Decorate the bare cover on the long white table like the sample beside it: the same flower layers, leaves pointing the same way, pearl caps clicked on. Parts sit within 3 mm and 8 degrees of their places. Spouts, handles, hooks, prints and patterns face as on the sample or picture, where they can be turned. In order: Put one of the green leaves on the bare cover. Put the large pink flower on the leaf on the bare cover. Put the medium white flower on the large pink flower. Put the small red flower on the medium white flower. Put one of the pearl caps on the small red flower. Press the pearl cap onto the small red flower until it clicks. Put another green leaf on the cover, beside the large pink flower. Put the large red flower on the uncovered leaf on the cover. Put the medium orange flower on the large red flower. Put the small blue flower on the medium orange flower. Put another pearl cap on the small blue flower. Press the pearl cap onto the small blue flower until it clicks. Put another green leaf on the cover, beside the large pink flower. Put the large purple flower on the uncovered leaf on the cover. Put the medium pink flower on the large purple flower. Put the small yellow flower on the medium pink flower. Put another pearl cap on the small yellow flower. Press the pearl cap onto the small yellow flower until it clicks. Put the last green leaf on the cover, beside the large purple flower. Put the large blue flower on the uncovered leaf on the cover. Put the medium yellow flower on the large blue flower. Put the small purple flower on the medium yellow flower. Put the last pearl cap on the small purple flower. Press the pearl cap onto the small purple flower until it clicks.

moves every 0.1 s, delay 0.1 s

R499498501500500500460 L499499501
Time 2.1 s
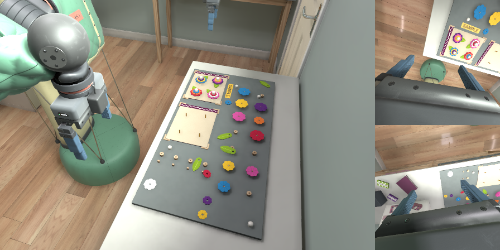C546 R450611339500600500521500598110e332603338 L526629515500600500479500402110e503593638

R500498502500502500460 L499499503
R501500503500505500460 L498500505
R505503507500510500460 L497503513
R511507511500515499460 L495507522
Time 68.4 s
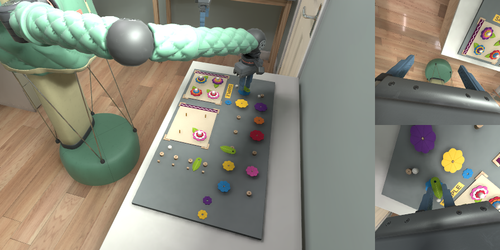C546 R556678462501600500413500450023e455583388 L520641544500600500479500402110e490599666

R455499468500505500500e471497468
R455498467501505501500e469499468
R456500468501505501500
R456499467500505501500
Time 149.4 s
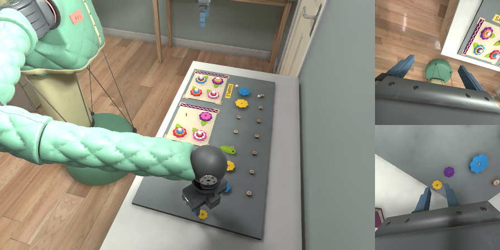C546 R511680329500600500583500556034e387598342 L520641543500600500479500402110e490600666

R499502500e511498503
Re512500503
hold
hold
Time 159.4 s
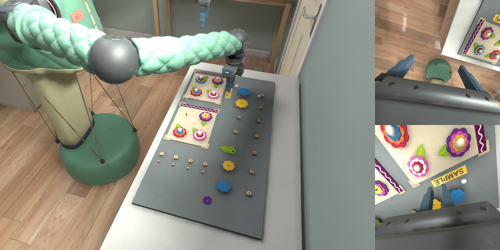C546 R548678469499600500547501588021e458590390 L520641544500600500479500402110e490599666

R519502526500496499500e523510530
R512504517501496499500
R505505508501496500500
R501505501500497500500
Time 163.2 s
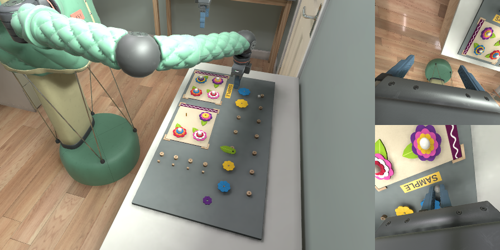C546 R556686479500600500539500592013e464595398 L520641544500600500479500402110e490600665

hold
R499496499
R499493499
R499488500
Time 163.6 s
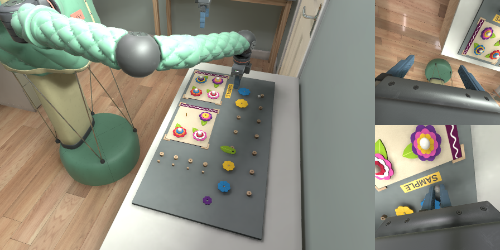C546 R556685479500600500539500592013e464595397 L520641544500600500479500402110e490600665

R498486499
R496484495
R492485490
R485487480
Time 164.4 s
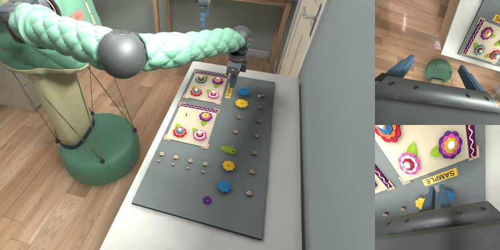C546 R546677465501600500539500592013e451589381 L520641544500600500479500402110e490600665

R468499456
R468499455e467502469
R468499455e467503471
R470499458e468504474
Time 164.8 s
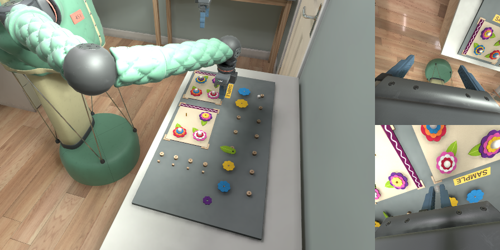C546 R533677446500600500539500592013e435589367 L520641544500600500479500402110e490600666

R472500460e470505477
R479501471e478505484
R485501480e486505490
R492501491e498505498
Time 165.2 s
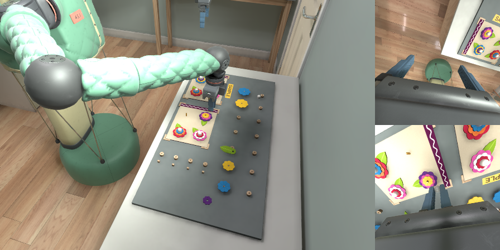C546 R523677432500600500539500592013e424590359 L520641544500600500479500402110e490599666

R497500497e504503502
hold
hold
hold
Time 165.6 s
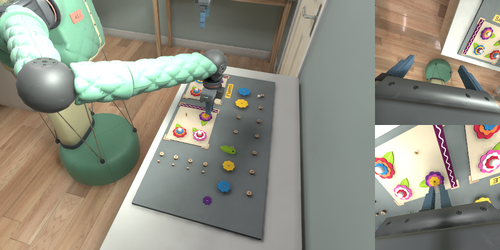C546 R521678430499600500539500592013e422590358 L520641544500600500479500402110e490599665

hold
hold
R499499501
R499499502
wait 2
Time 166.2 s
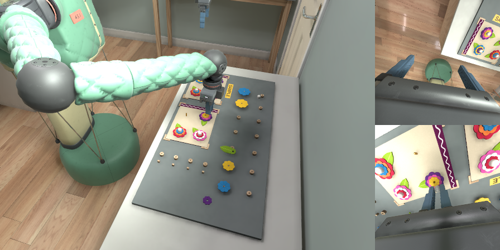C546 R521678430500600500539500592013e422590358 L520641544500600500479500402110e490599665

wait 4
R496499500
R492501500
R491504499
R493505499
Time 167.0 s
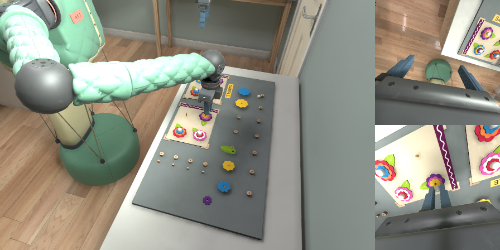C546 R519680430500600500539500592013e421591357 L520641544500600500479500402110e490599666

R496504500
R498502501
R499502501
R499502501
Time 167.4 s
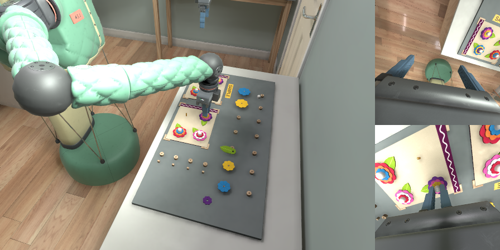C546 R518682430500600500539500592013e420592356 L520641544500600500479500402110e490599665

R499502501
hold
hold
hold
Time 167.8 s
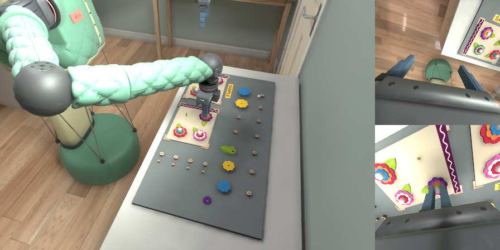C546 R518682430500600500539500592013e421592357 L520641544500600500479500402110e490599665

hold
R499500500
R499499501500500500510
R499499501500500500506
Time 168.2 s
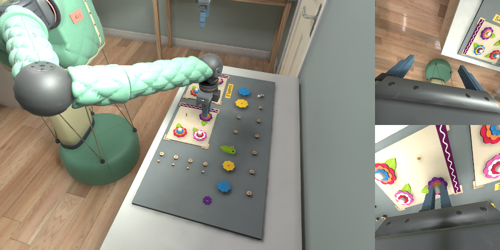C546 R518682430500600500539500592013e421592357 L520641544500600500479500402110e490600665

hold
hold
R499497500
R499495500
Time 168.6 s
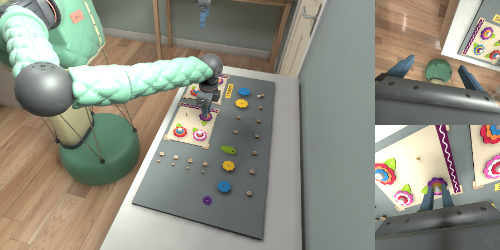C546 R518682430499600500539500592019e421592357 L520641544500600500479500402110e490599665

R499493500
R499492501
R499491501
R499493501
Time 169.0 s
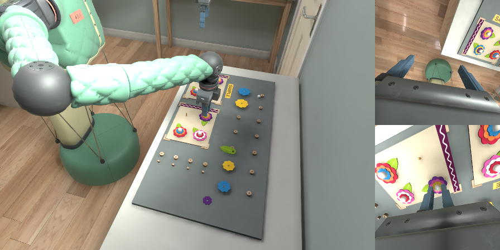C546 R518679430500600500539500592019e420591356 L520641544500600500479500402110e490599666

hold
hold
R499499500500500500481
hold
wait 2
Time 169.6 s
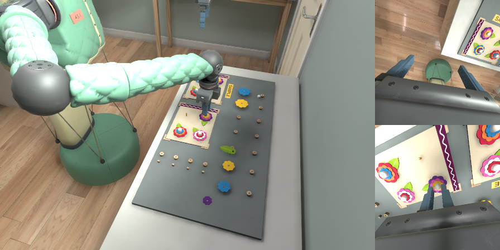C546 R518679430500600500539500592009e420591356 L520641544500600500479500402110e490599665

hold
hold
R500499501
R500502501
R499505501
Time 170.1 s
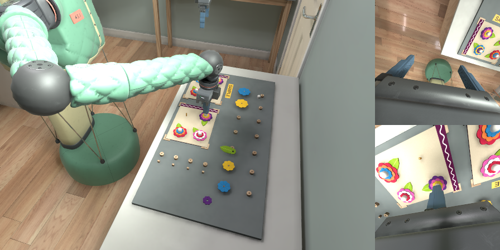C546 R518679430500600500539500592000e420591356 L520641544500600500479500402110e490599665

R499507500
R499509500
R499513500
R499515500500500500500
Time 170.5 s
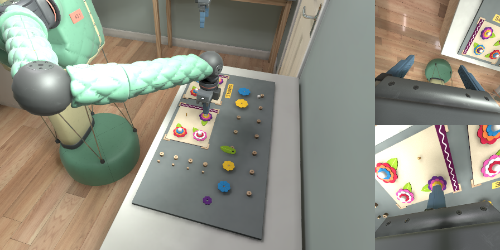C546 R518680430500600500539500592000e420592356 L519641544500600500479500402110e490599665

R498518500
R498519500
hold
hold
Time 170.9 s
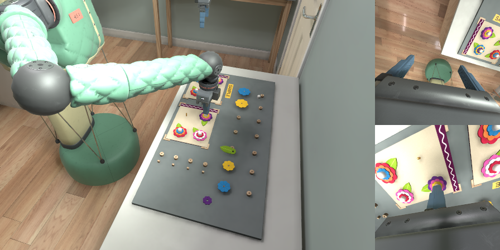C546 R518680430501600500539500592000e421592357 L520641544500600500479500402110e490600665

R498512500e507503504
R498506500
R499502500
R499499501
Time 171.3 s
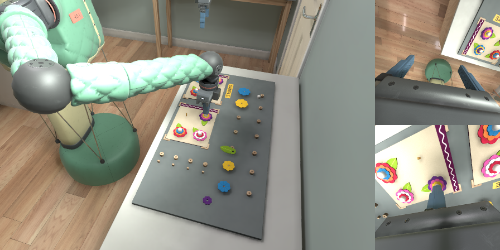C546 R518680430500600500539500592000e421591357 L520641544500600500479500402110e490600665

hold
hold
hold
hold
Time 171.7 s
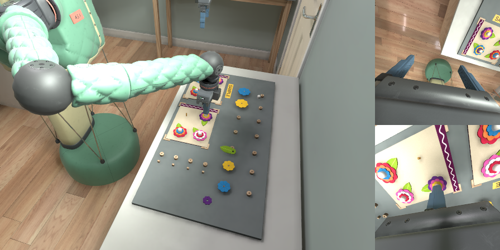C546 R518680430499600500539500592000e421591357 L520641544500600500479500402110e490599665

R499498501
R499496501
R499494501
R499493501
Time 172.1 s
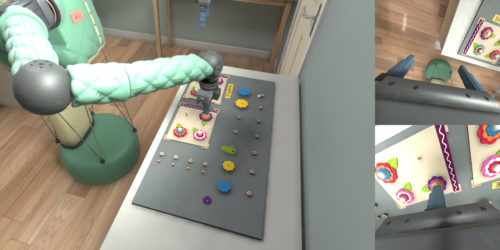C546 R518679430500600500539500592000e420590357 L520641544500600500479500402110e490599665

R499494500
R500495498500500500528
R503497491
R506498483500499500500
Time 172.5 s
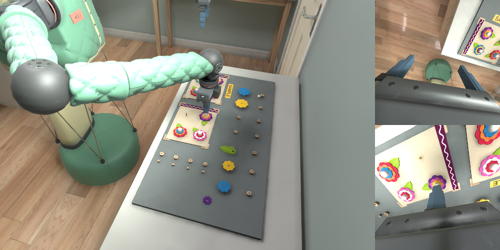C546 R519677429500600500539500592010e420590356 L520641544500600500479500402110e490599665

R510499472
R513499462
R515499456e499504499
R517498454e501504500
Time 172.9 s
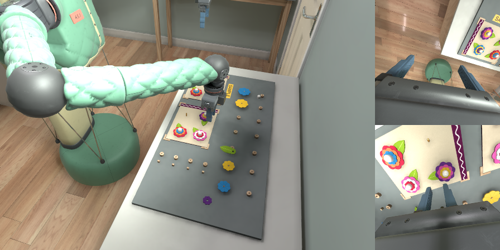C546 R524678416500600501538500592028e416592354 L520641544500600500479500402110e490599666

R518498454499499499500e503505501
R516499456e505506502
R514500461500499500500e507507503
R511501469e509506504
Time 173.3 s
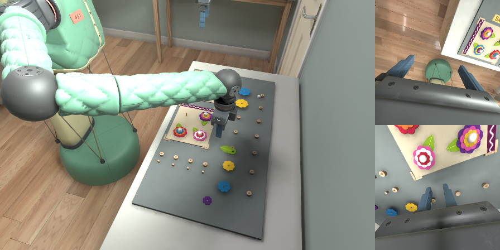C546 R531678397500600500537500593028e415593353 L520641544500600500479500402110e490600666

R508503480
R503505491499499499500
R501504497
R499503500
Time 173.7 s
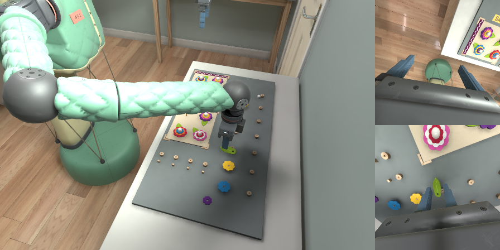C546 R534680390500600500536500593028e415594353 L520641543500600500479500402110e490599666

hold
hold
hold
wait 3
R499501501500507500500
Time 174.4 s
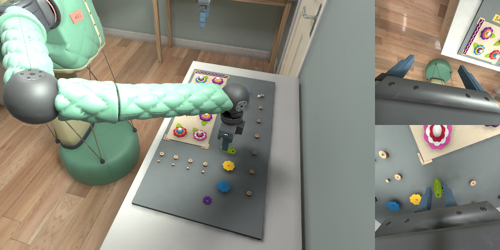C546 R534681389500600500536500593028e416594353 L520641543500600500479500402110e490599666

R498503501500512500500
R498506501500510500500
R499507501
R499508501
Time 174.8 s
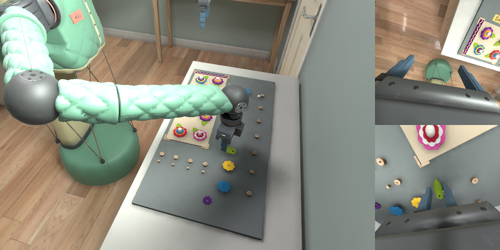C546 R534683390500600500547500588028e416595353 L520641544500600500479500402110e490599666

R499507501
R499504501
R499502501
hold
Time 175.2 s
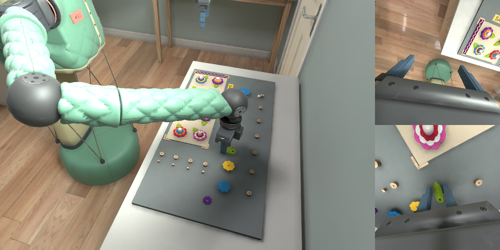C546 R534686389500600500547500588028e416597353 L520641543500600500479500402110e490599666

R499499501500500500491
hold
hold
hold
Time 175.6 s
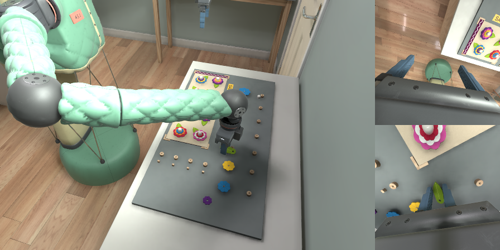C546 R534687389500600500547500588020e416597353 L520641544500600500479500402110e490599666

hold
R497498500
R495498499
R493498497
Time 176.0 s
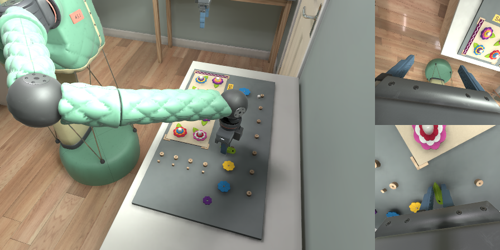C546 R533687389500600500547500588020e415597353 L520641544500600500479500402110e490599666

R493498497
R494498498
R496498500500500500516
hold
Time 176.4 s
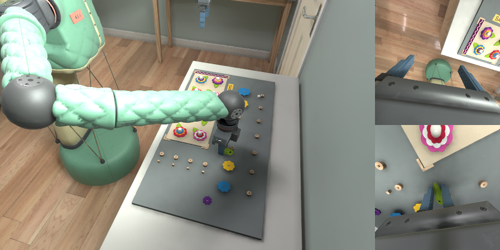C546 R531687388500600500547500588020e413597352 L520641543500600500479500402110e490599666

hold
R499498501
R499496501
R499494501
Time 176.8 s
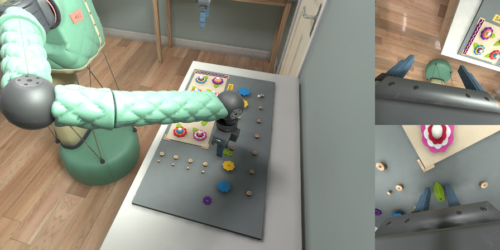C546 R531687388500600500547500588036e413597352 L520641544500600500479500402110e490599666

R499491501
R499489501
R500488501500500500495
R501489500
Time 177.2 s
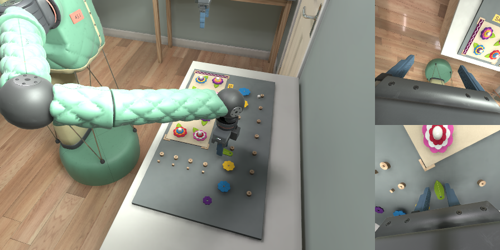C546 R531684388500600500547500588036e413596352 L520641543500600500479500402110e490599666

R502491499499499500500
R503494499e511498506
R502496500500499500500e511498506
Re510501505
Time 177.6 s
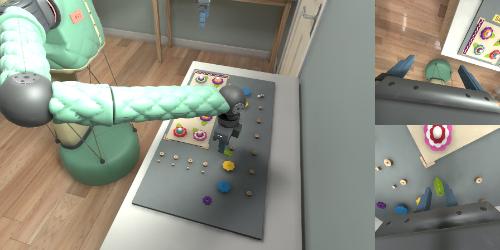C546 R532681387500600500546500589031e413594352 L520641543500600500479500402110e490600665

hold
hold
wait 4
R500501501
R501503502500501500500
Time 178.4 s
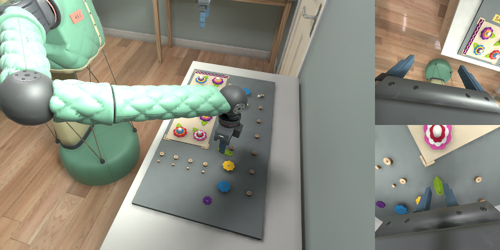C546 R532681387500600500546500589031e414594352 L520641543500600500479500402110e490599666

R501506502
R500507501
R499507501
R499506501
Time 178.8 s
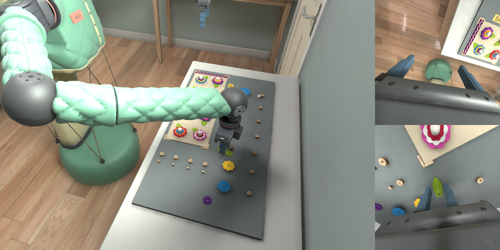C546 R533685387500600500547500588031e415596353 L520641544500600500479500402110e490599665

R500504501
R499502501
R499500501
R499499501499501500491
